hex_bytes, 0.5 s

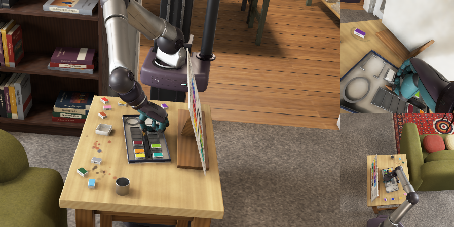R 14 810 1196, 1 100 0, 99 -1 17, 0, tips 18 36 102, 19 57 104, 6 44 69, -10 41 61, -21 40 55. Base. Camera 818, 4 52 85, 100 -9 0

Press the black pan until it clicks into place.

82980A6E78078017F3F1F7F97BB8327F087382380180183980180681F7F57F781B800800800
